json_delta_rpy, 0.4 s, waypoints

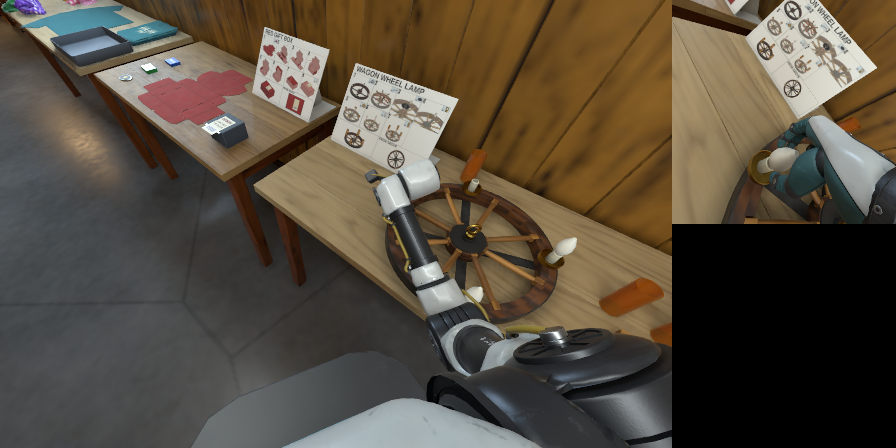R 514 -385 913, 0 0 -100, 85 -52 1, 37, tips 15 21 124, 24 72 125, 6 73 125, -10 41 63, -22 40 56. Base. Camera 67 -30 1503, 58 -21 -78, -34 -94 0

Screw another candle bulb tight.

{"arm": {"position": {"x": -0.2, "y": 0.4, "z": -0.5}, "rotation": {"roll": 0.0, "pitch": -0.1, "yaw": 49.8}, "thumb": {"thumb_x": 0.2, "thumb_y": 0.1, "thumb_z": 0.0}, "index": {"index_x": 0.0, "index_y": -0.5, "index_z": 0.0}, "middle": {"middle_x": 0.0, "middle_y": 0.1, "middle_z": 0.0}, "ring": {"ring_x": 0.0, "ring_y": -0.4, "ring_z": 3.4}, "little": {"little_x": 1.3, "little_y": 0.0, "little_z": 3.1}}, "base": {"forward": 0.0, "left": -0.1, "turn_left": 0.0}}
